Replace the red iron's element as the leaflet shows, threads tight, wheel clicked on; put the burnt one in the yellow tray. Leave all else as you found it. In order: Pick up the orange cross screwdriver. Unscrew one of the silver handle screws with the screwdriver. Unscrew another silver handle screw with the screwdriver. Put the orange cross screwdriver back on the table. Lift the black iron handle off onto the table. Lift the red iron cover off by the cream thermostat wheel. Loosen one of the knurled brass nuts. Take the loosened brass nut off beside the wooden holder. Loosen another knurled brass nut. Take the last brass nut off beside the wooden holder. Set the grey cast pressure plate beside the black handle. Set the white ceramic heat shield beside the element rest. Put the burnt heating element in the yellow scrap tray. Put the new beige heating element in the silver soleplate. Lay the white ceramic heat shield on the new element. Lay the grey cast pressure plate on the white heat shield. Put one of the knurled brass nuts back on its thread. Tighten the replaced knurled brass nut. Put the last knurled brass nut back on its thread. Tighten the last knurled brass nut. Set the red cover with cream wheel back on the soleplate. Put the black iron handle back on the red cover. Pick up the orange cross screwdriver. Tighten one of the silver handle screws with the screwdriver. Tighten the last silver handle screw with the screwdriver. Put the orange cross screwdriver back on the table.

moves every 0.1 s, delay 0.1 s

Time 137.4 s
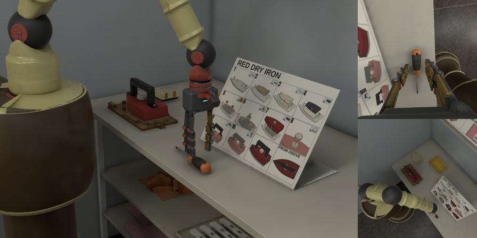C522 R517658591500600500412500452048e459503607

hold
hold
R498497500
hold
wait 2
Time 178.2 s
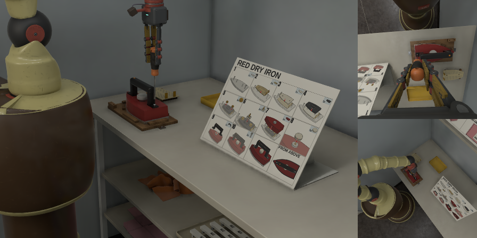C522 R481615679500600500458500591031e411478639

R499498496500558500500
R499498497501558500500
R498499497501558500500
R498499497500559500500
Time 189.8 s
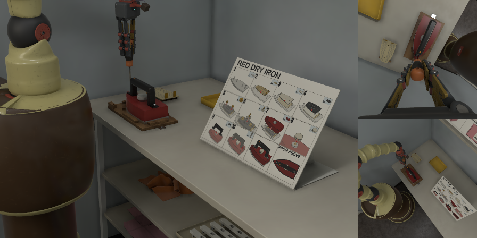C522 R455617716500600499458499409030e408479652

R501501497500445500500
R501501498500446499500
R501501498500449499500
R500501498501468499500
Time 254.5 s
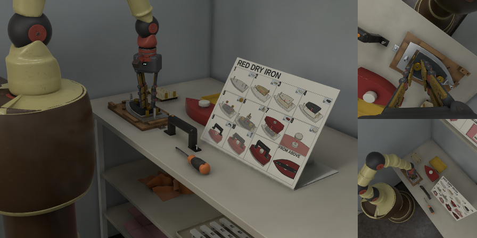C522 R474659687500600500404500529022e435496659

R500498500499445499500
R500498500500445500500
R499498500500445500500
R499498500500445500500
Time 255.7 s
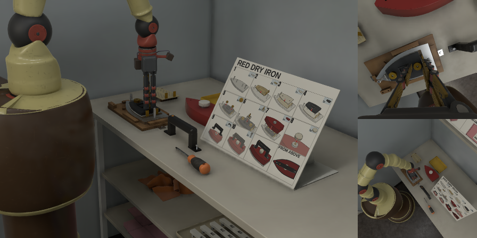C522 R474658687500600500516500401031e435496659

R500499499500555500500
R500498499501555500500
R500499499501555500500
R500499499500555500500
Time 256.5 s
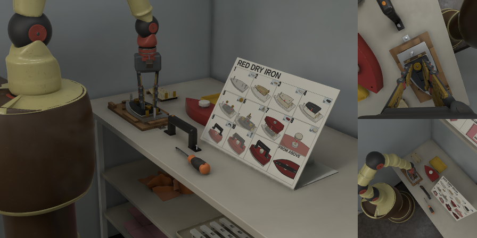C522 R474658687500600500400500503030e435496659

R500499499500555500500
R500499499500555500500
R499499499501554500500
R499498499501554500500
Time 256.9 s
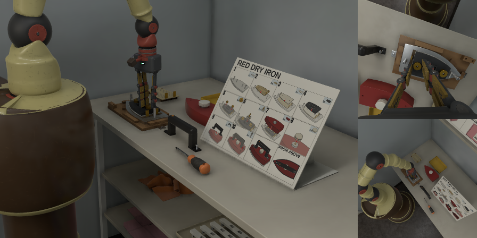C522 R474659687500600500427501568030e435496659

R499498499500555500500
R500498499500555500500
R500499499501555500500
R500499499501555500500
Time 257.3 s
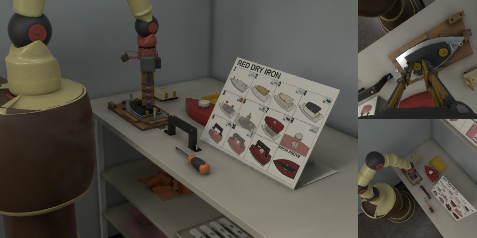C522 R474658687500600499501501600030e434496659

R499499498501554500500
R499499499501554500500
R499498499501555500500
R500498499500555500500
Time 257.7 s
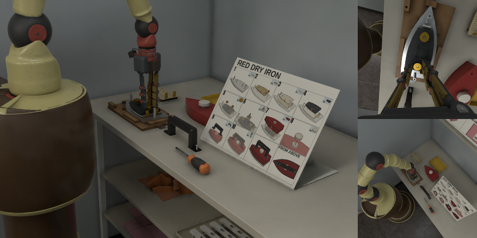C522 R474659687500600500574500567030e434496659

R500499499500554500500
R500499500501554500500
R499498499501555500485
R499498499501555500500
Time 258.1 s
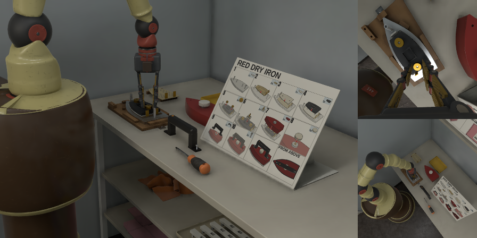C522 R474659687500600500600500491030e435496659

R500499499500551500500
R500499499500531500500
R500498499500511500500
hold
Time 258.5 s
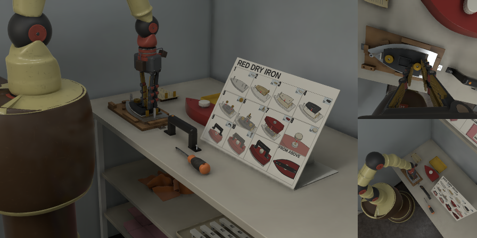C522 R474659687500600500577500437023e435496659

hold
hold
R499498499500500500490
hold
hold
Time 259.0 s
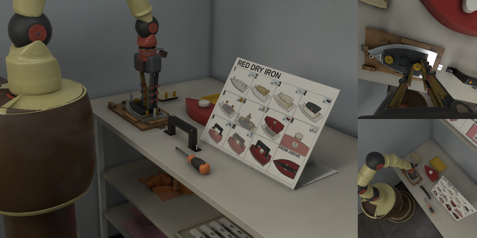C522 R474659687500600500577500436022e434496659

R499498499500477500500
R499498499500454500500
R499498499500446500500
R500498499500445500500
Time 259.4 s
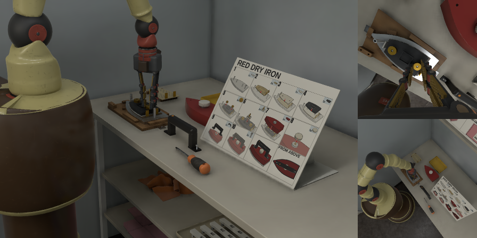C522 R474659687500600500597500475022e434496659

R500498499499445500500
R500498499499445500500
R500498499500445500500
R500498499500445500500
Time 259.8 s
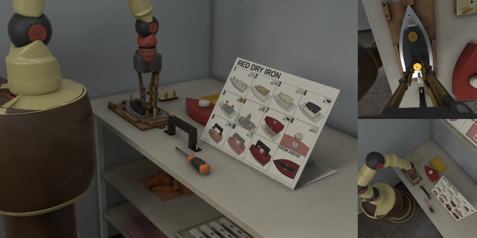C522 R474659687500600500584500555022e435496659

R500498499500446500500
R500498499500446500500
R500498499500445500500
R500498499500445500500
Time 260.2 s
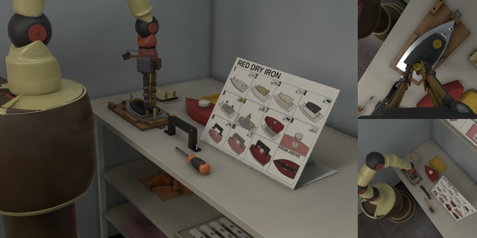C522 R474658687500600500516500599022e435496659

R500498500500445500500
R500498500499445499500
R500498500499446499500
R500498500500446500500
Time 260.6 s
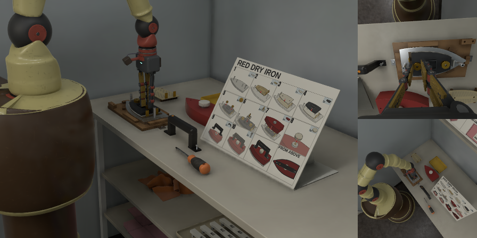C522 R474658687500600500431500572022e435496659

R500498499500445500500
R500498499500445500500
R500498500500445500500
R500498500500445499500
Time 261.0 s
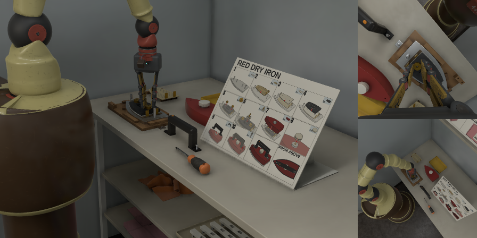C522 R474658687500600500400500508022e435496659

R499498500500445499500
R499498500500445499500
R499498499500445499500
R499498499500446500500
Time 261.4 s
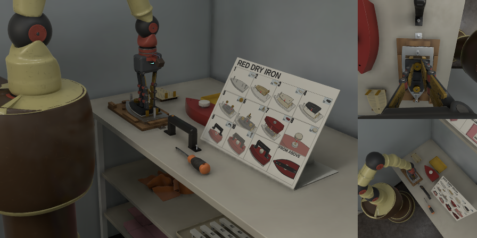C522 R474658687500600500427500432022e435496659

R499498499499446500500
R499498499499445499510
R499498499500445500508
R499498499500453500500
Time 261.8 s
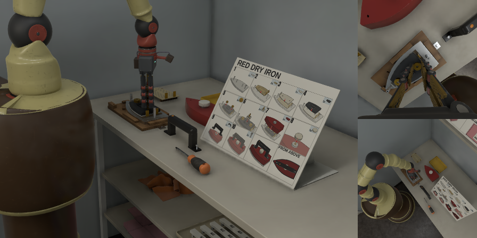C522 R474658687500600500501500400022e434496659

R499498499500491500500
R500499499500532500500
R500499499500551500500
R500499499500555500500
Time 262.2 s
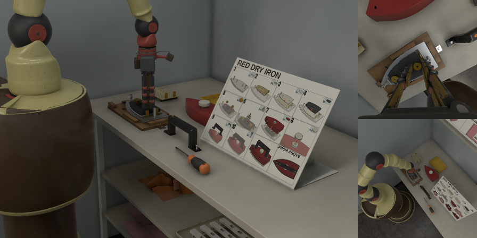C522 R474658687500600500496500400030e434496659

R500499499501555500500
R499499499501555500500
R499498499500555500500
R500498499500555500500
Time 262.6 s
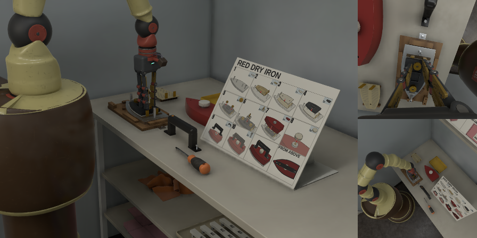C522 R474658687500600500423500436030e435496659

R500499499501554500500
R500499499501554500500
R499498499500555500500
R499498499500555500500
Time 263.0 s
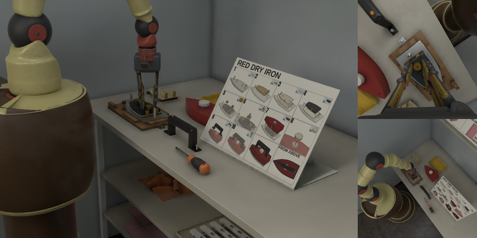C522 R474658687500600500401500513030e434496659

R500499499501555500500
R500499499501555500500
R500498499500554500500
R500498499500554500500
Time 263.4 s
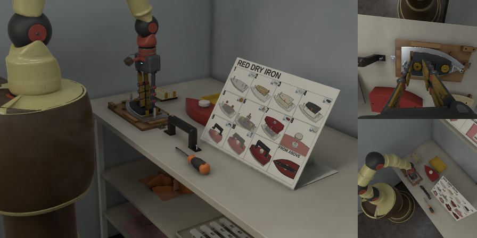C522 R474658687500600500443500582030e434496659

R499499499501555500500
R499499499501555500500
R500498499501554500500
R500498499501554500500
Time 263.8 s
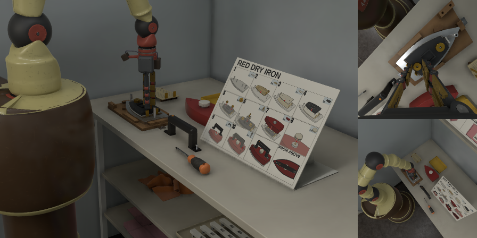C522 R474658687500600500522500598030e434496659

R499499499501555500500
R499499499500555500500
R500498499500554500500
R500498499501554500500
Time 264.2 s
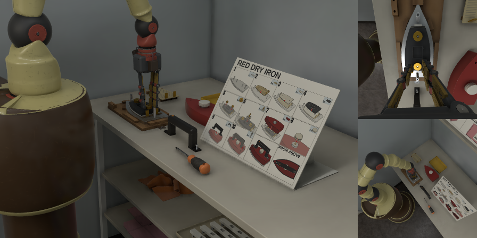C522 R474658687500600499587500550030e434496659

R500499499501555500500
R499499499501555500485
R499498499500555500500
R500498499500551500500
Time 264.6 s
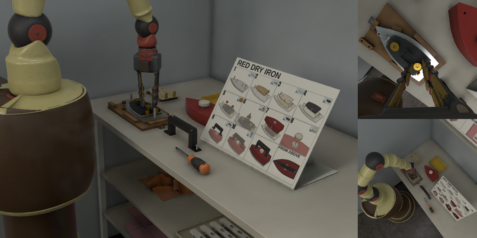C522 R474658687500600500595500470030e434496659

R500499500500531500500
R500499499501511500500
hold
hold
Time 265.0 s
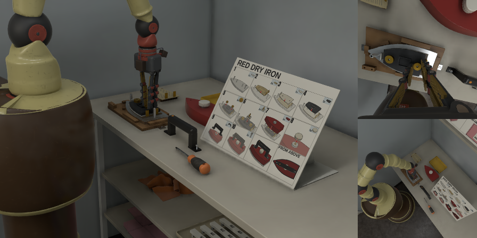C522 R474658687500600500577500436023e434496659

hold
hold
R499498499500500500490
R499498499499496500500
